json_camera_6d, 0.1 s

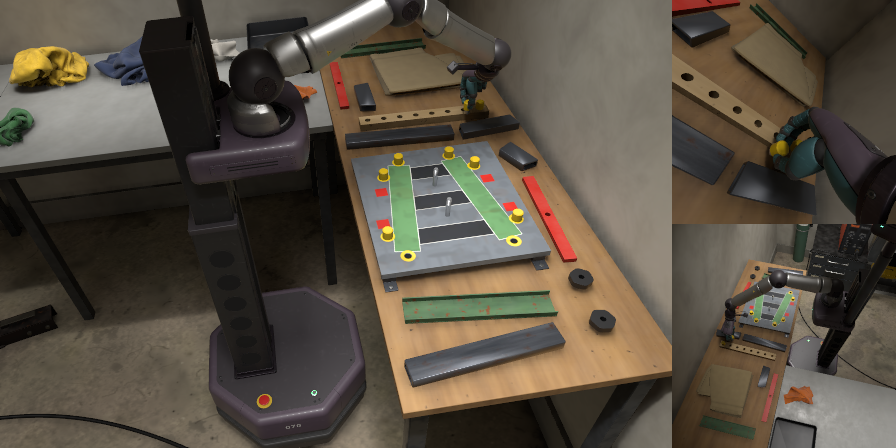R 394 -360 1614, 6 72 69, -11 -69 72, 18, tips 15 31 124, 23 64 125, 6 64 125, -10 41 57, -22 41 52. Base. Camera 1804, -6 -72 -70
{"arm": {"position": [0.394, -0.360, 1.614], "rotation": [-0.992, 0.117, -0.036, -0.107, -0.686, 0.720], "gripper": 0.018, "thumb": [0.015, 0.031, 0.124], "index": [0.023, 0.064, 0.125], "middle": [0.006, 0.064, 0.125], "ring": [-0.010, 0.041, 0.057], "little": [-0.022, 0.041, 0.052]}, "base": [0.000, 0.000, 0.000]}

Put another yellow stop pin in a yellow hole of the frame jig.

{"arm": {"position": [0.395, -0.326, 1.559], "rotation": [-0.993, 0.113, -0.042, -0.109, -0.690, 0.716], "gripper": 0.003, "thumb": [0.016, 0.045, 0.120], "index": [0.022, 0.057, 0.123], "middle": [0.006, 0.057, 0.123], "ring": [-0.010, 0.041, 0.057], "little": [-0.021, 0.041, 0.052]}, "base": [0.000, 0.000, 0.000]}
